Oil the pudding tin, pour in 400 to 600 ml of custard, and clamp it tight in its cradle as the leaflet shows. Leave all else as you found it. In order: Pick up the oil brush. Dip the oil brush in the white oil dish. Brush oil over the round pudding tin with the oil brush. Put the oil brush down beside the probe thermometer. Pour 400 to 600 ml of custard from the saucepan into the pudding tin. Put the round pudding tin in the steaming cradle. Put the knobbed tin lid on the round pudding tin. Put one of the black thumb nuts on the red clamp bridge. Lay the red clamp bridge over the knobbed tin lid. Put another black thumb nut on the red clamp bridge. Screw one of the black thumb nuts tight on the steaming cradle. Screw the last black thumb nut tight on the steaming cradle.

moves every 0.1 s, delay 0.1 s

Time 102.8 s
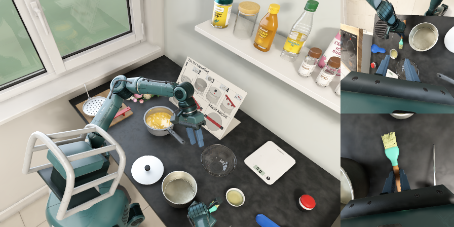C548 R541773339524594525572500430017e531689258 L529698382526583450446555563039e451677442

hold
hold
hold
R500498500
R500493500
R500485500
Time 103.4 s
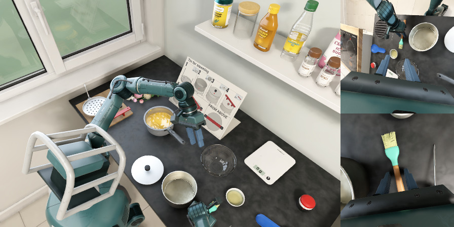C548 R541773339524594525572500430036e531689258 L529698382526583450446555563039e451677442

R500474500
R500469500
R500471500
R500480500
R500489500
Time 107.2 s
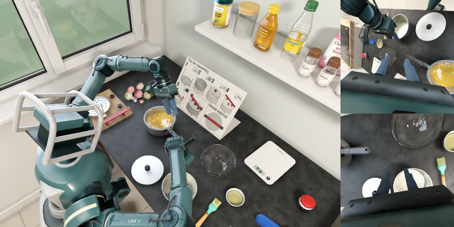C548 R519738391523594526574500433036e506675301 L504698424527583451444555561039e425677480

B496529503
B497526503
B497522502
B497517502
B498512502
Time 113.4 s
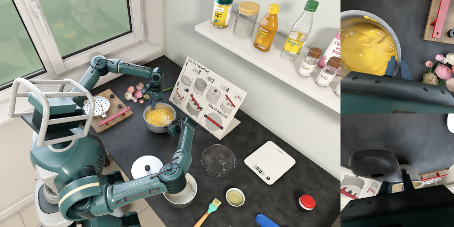C548 R505754444467581549417499444025e504695346 L476753484481597485443502582014e411694503

R501487500 L499490500
R501492500 L499495500
hold
L498499500
hold
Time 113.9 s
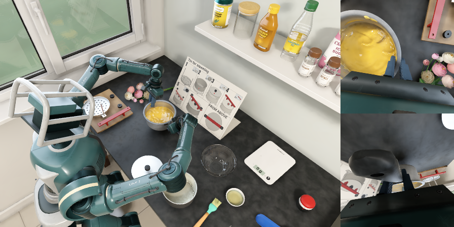C548 R505749444467581549417499444025e503693346 L476749484481597484443502582014e411692503

R501495500
R501492499 L499495500
R501487499 L499491500
R501480499 L498483500
R501474500 L498476500
R501470500 L498473500
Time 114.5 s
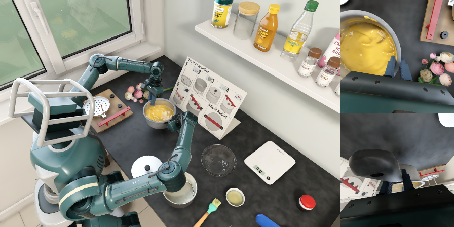C548 R505744444467581549417499444025e503691346 L476744484481597484443502582014e411691502

R501471499 L499474500
R501476500 L499479500
R501483500 L499486500
R501490500 L498493500
hold
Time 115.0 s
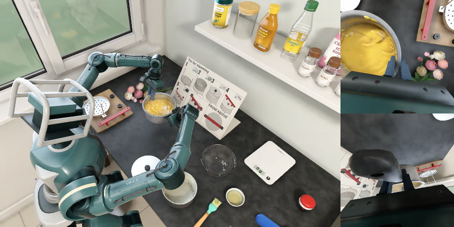C548 R505734444467581549417499444025e502686346 L476734484481597484443502582014e411687501

hold
hold
B500498497
B500492489
B499484477
B498477465
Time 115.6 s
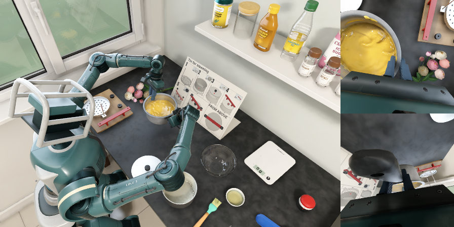C548 R507734441468581549416499446025e502686344 L478734481481597484444502583014e413687500

B497471456
B497468450
B497467449
B497468451
B497472458
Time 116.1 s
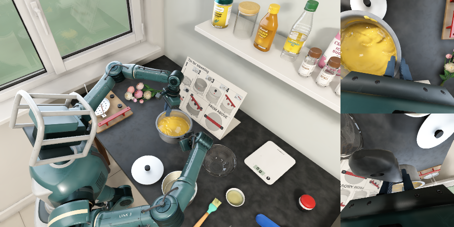C548 R521734406476581554408499461025e500686314 L499734451478597488459502591014e436687481

B498478466
B499485477
B500493489
hold
hold
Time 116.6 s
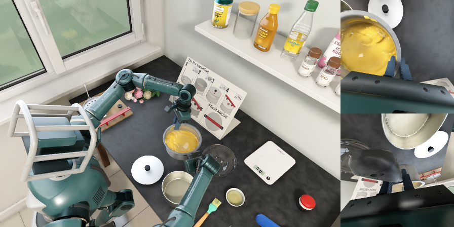C548 R526734386481581556405499469025e496686292 L508734432477597490467502594014e451687466

hold
hold
R502498496 L502500496500500500500
R506499492500499500500 L504500492500499500500
R511499486500498500500 L508501485501499500500
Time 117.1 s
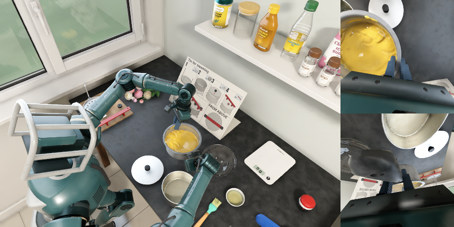C548 R527734386481581556405499469025e496686293 L509734432478597488466503594014e451687467

R516499480500497500500 L512501478502499500500
R521500474500497500500 L516502472502499500500
R523500472501497500500 L518502469502498501500
R525500470500496500500 L519502467502498501500
R525501470500496500500 L518502467502498500500e521497471
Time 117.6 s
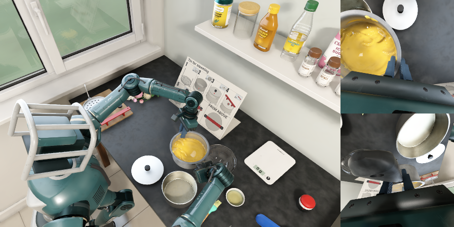C548 R537736374478581555407499464025e497690290 L517735420478597487461503592013e459687459

R525501470500496499500 L518503467502498500500e520497469
R524501471500497499500 L518502468502499500500
R522500474500497499500 L516502470502499501500
R519500479 L513501475502499501500
R513499485500498500500 L509501482
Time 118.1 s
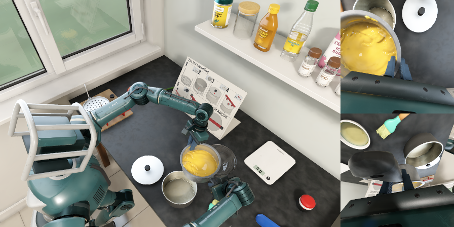C548 R549737359475581554409499458025e498695290 L526737403479597486455503589013e469688445

R508498491 L505500488
R503498497 L501499495501501501500
L499499498
hold
hold
R497498499 L496499498
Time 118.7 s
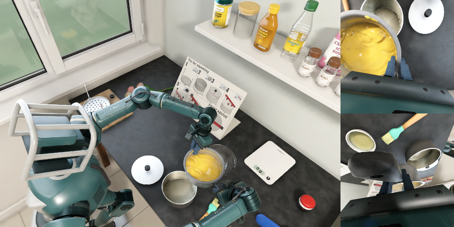C548 R552738355474581553410499457025e499697293 L529737399480597486454503589013e472689439

R493498497 L492500495
R488499493500500499500 L487500492502502500500
R484501491 L483501489
R482502490501500497500 L482503488503502498500e492491508
R484503491503500494500 L484505490504502495500
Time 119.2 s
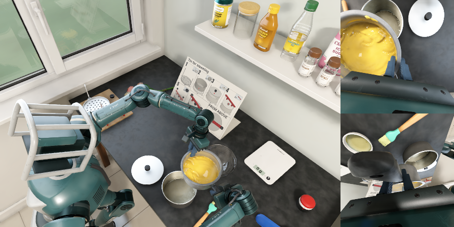C548 R548739352475581553410500457025e497696285 L525738396480597486454503589013e470688442

R489501495504500491500 L489503494506502492500
R494499499505500489500 L494502497507502490500
R498496501506500488500 L498499499508502488500
R499494501507499487500 L498497499508501487500
R498491501507499486500 L498494499508501487500
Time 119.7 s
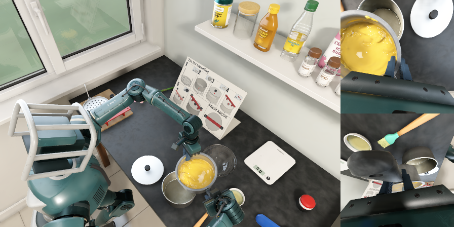C548 R544741349488580559411517458025e493695269 L520741393496600493455504589013e466684447

R497490501507500486500 L499494500508501487500
R497490501507500486500 L498494500508501487500
R497491501507500486500 L498494499509501487500e492483497
R496491500507500486500 L497494499509501487500
R495491500507500487500 L497494498509501487500
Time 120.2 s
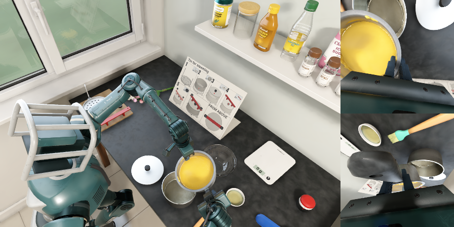C548 R543738349507573568419544461025e487696258 L520739393521598505456505589013e461677449

R495491500507499487500e489501484 L496495499509500487500
R495492501507499487500 L496496499508500488500
R495493500506500488500 L497497499508500489500
R495494500505500490500 L497497499508500491500
R495494500505500491500 L497497499507500492500
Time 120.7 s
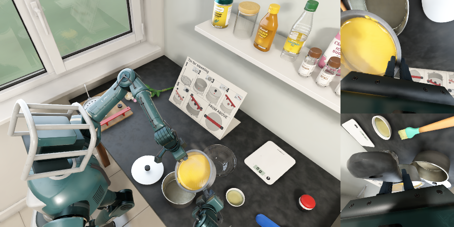C548 R542735348522562575431565467025e481698249 L518737392542589515457506590013e458671448

R496494501504500492500 L497497499506500493500
R496494501504500493500 L498497499506500494500
R496495500504500493500 L498498499506500494500
R496495500504500493500 L498498499506500494500
R496495501504500493500 L497498499506499493500e499491488
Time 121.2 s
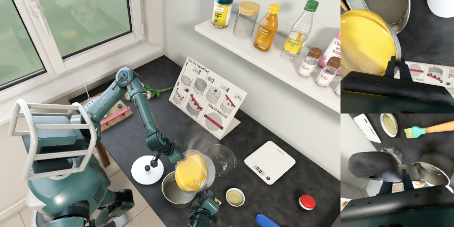C548 R540734347530553579441576472025e478700245 L517736392554582520458505591013e457669446

R496494501504500493500 L498498500506499494500
R495495501504500493500 L498498499506499494500
R495495501505500493500 L498498499506499494500
R495496501505500493500 L497499499506499493500
R495495501504500493500 L498499499506499493500
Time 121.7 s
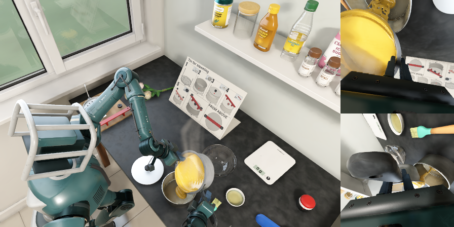C548 R539734347536545582451584476025e475703241 L516735391564573525458506591014e457666443

R495496501504500493500 L498499499506499494500
R496496501504500494500 L498499500506499495500
R496497501504500495500 L499500500506499495500
R497496501503500496500 L499500500
R497497502503500497500 L499500501504498498500
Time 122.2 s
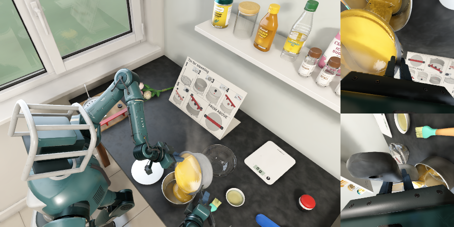C548 R537733346540536584461590480025e472705239 L515735391572564528459505591013e458665439

R497496502503500497500 L499499501504498498500
R497497501503500496500 L499500500505498497500
R496496501504500495500 L499500500505499496500
R496497501504501495500 L499500500505499495500
R497496501503500496500
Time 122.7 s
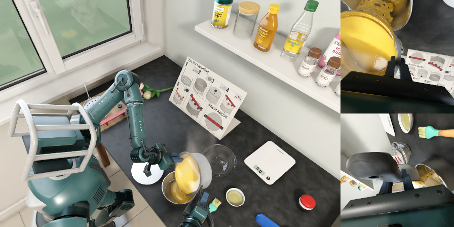C548 R537733345542531585467593483025e471707238 L514735390575558530459505591013e458664437

L500500500503498499500
hold
R498497502
hold
hold
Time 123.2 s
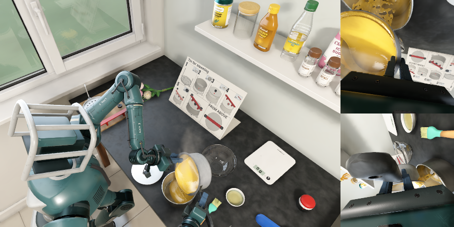C548 R536733345543528586470594484025e471708237 L514735390577555531460506591013e459664436

hold
R497497502503500497500 L499499501504498498500e502496488
R496497501504501494500 L498499500506498495500
R495497500505500493500 L498499499506498494500
R495496500505500493500 L498499499506498494500
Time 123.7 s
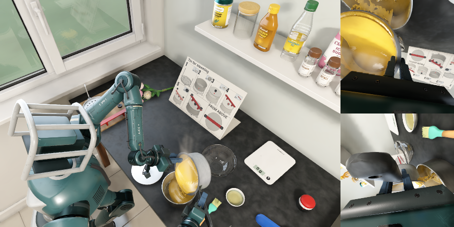C548 R536733345545525586474595486025e470709236 L513735390579552532460505591013e459663433

R494496501505500493500 L498499500506498494500
R494495501505500493500 L498499500506498493500
R494495501505500493500 L497499500506498494500
R494495500505500493500 L497499499506498494500
R493494500505500493500 L497498499506498494500
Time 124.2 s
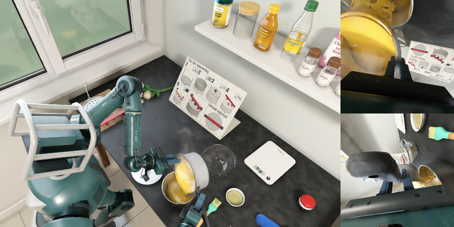C548 R534732344547515587485599491025e467717234 L512734389585540535460505592013e461663427

R493495500505500493500 L497499499505498494500
R493495500506500493500 L497499499506498494500e504501479
R493495500506500493500 L497499499506497494500
R492495500506500493500 L496499499506497494500
R492495500506500493500 L496500500505497494500
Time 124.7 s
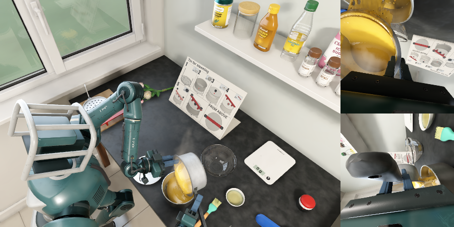C548 R532731343548504588498600497025e462730234 L510733388589527536461504592013e463663419

R493496500505500494500 L497500500505497495500
R495495500505500496500 L498500501504497496500
R496496501504500497500 L499500502504497498500
R496496501 L500501502503497499500
hold
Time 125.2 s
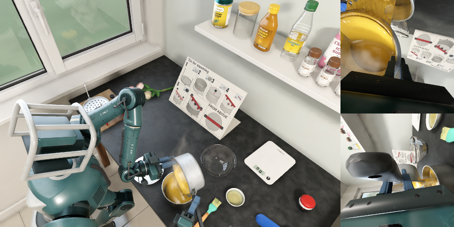C548 R530731342548496588507600501025e457742235 L508733387591517537461504592013e465665413

R498496502503500500500
hold
L501500503
hold
hold
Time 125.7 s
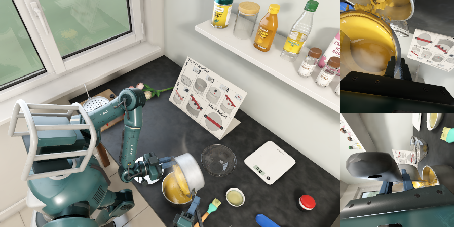C548 R530731342548496588508600501025e457742235 L508733387591516537462504592013e465665413

hold
hold
hold
hold
hold
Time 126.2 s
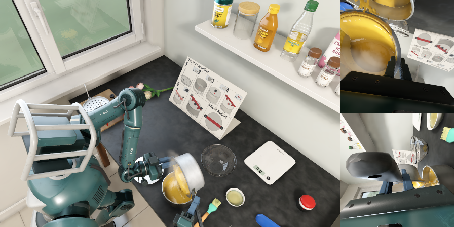C548 R529731342548495588508600501025e457742235 L508733387591516537462504592013e465665413

hold
hold
hold
hold
hold
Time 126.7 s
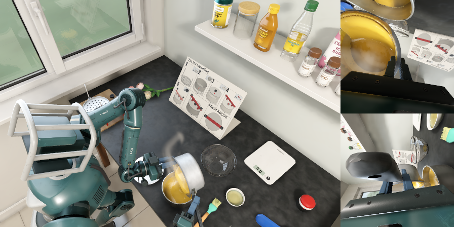C548 R529731342548495588508600501025e457742235 L508733387591516537462504592013e465665413

hold
hold
hold
hold
hold
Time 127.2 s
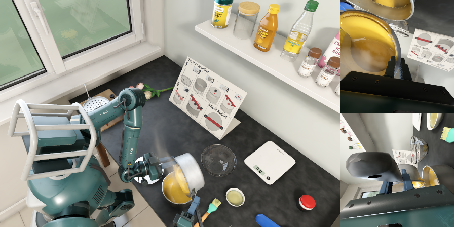C548 R529731342548495588508600501025e457742235 L508733387591516537462504592013e465665413

hold
hold
hold
hold
hold
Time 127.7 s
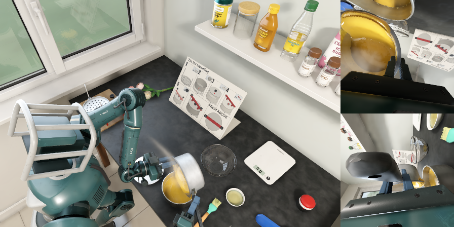C548 R529731342548495588508600501025e457742235 L508733387591516537462504592013e465665413

hold
hold
hold
hold
hold
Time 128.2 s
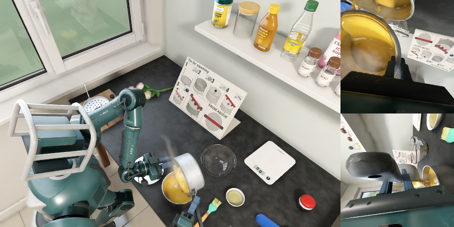C548 R529731342548495588508600501025e457742235 L508733387591516537462504592013e465665413

hold
hold
hold
hold
hold
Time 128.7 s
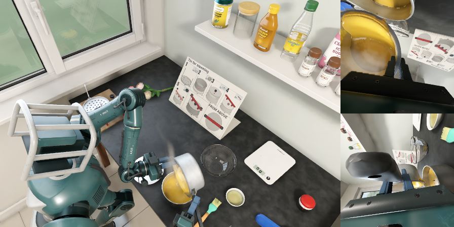C548 R529731342548495588508600501025e457742235 L508733387591516537462504592013e465665413

hold
hold
hold
R498497503502500502500 L501501503501497502500
R499497504501500504500 L502501503500497505500
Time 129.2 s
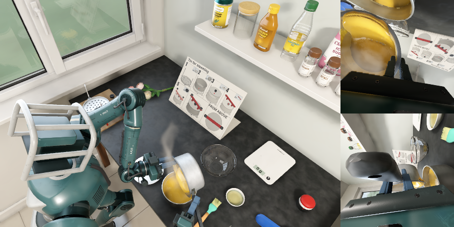C548 R529731342548495588508600501025e457742235 L508733387591516537462504592013e465665413

R500497505499499507500 L503502504499497508500
R501498505498499510500 L504502504498498510500
R501499505497499510500 L504503504497498511500e494495517
R501499505497499511500 L504503504497498512500
R501500504497500511500e510470501 L504504503497497512500
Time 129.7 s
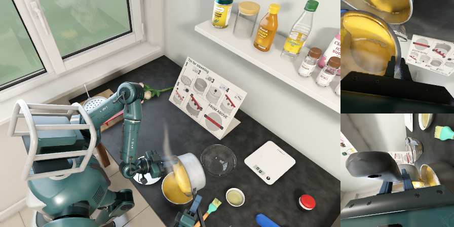C548 R531732343548506588495600496025e462727233 L509734388589529536461504592013e463663420

R501501504496500512500e509477503 L504504503496498513500
R501502504495500514500e509485505 L504505503496498515500
R502503504494500516500e510489506 L504505503495498517500
R502503505494500516500e511492507 L504505503495498517500
R503502505494499516500e513493509 L504504504495499517500
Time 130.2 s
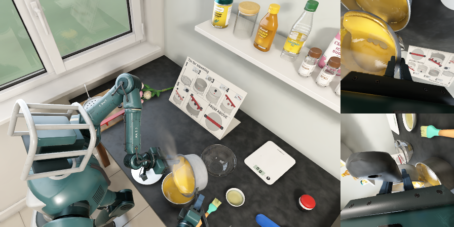C548 R533734344545526586472595485025e467716234 L511736388579553532460505591014e460663432

R503501505494499515500e513493509 L505503503495499516500
R503501505494500515500e515491511 L504503503495499516500
R503500504494500515500 L504502503495499516500
R502499504494500513500 L503502502496499515500
R501500504495500511500 L503502502497499513500
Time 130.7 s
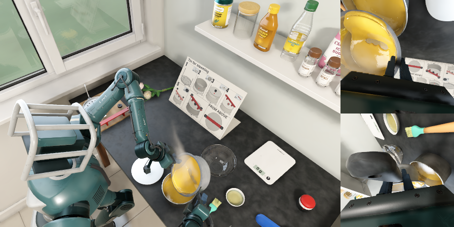C548 R535735345534548581447581474025e473712239 L512737390561576524458505591013e457666443

R500500503497500508500 L502502502498500509500
R500499503498499505500 L501501501500500506500
R499498503499499503500 L501501501501500504500
R499498502
R499499503500500502500 L501501501501500504500
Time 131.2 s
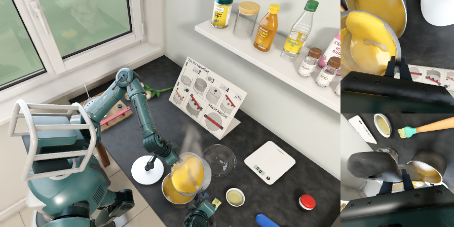C548 R536736345527557578437571470025e477710243 L513738390550585518457505590013e457669446

R500499503499499504500 L501501501500499506500
R502499504497499506500 L503501502499500508500
R503499504497500508500 L504501503499500509500
R502500504496500509500 L504502503498500510500
R503500504496500509500 L504502502498500510500
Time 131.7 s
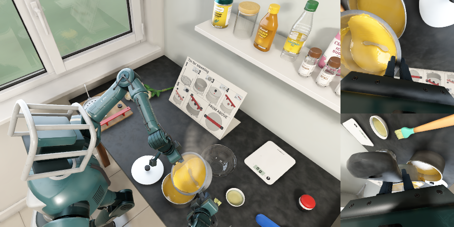C548 R538737346522562575431564467025e480709246 L514738390542590515457505590013e458671448

R503500504496499509500 L503502503498500510500
R503500504496499509500 L503502503498500511500e505504497
R503500504496500509500 L503502502498500511500
R502500504496500509500 L503502502498500511500
R502501504495500509500 L502503502497501511500
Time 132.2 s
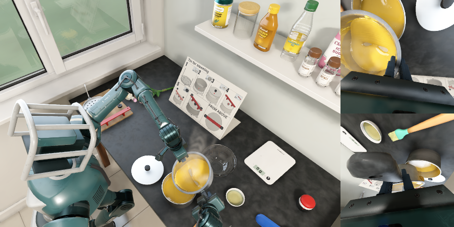C548 R540738347510570570421549463025e485707252 L516738391526596508456505590013e460675449

R502501504495500509500 L502503502497501511500
R502502503496500509500 L502503502498501511500
R502502503496500509500 L502503501498501511500
R501502503495499509500 L501504501498501511500
R501502503495499509500 L500503501497501511500
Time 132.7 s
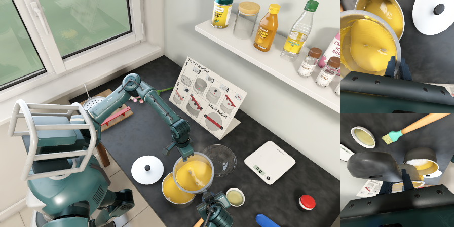C548 R541739348498576564414531460025e490705260 L518739392509600500455504589013e463679449

R500502503495499509500 L500503501497501511500
R501501502495500509500 L500502501498501511500
R500500502495500509500 L500501501497501511500
R500499502495500509500 L500500500497502511500
R500499502496499508500 L499499500498502510500
